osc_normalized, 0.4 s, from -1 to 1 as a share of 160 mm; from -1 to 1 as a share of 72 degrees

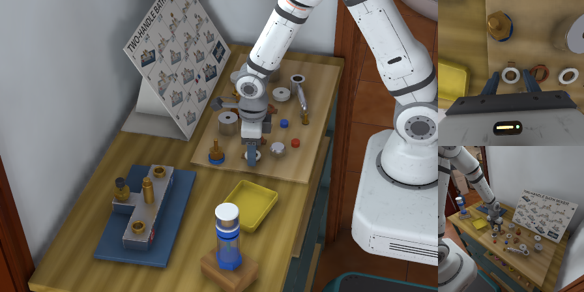R 443 6 26, 1 0 -100, 18 -98 0, 53. Camera 106 1329 1230, 23 -72 -65, -96 -28 -3

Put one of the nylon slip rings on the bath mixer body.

[0.000, 0.000, 0.000, 0.000, 0.000, 0.000, 0.48]
